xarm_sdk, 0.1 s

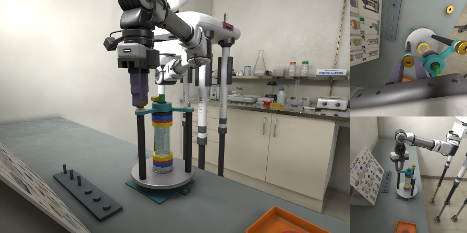R 754 371 242, 0 0 -100, -91 -42 0, 26. Base. Camera 1073 735 302, -76 -62 -20, -63 78 0
arm.set_servo_cartesian([754.1, 371.3, 242.0, -179.9, -0.1, -65.3])
arm.set_gripper_position(202)
base.move(0.0, 0.0, 0.0)

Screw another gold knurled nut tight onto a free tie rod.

arm.set_servo_cartesian([754.7, 370.6, 242.0, -179.6, -0.5, -96.8])
arm.set_gripper_position(140)
